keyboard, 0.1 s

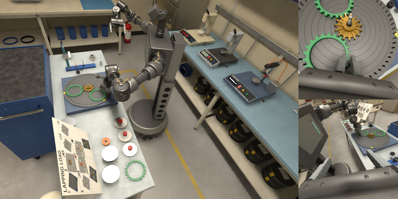R -176 764 1434, 17 48 -86, -97 -4 -22, 110. L -258 1025 962, -48 87 12, 26 1 97, 16. Base. Camera 1093, 11 75 65, 99 -14 0

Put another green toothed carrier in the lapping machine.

L> z15
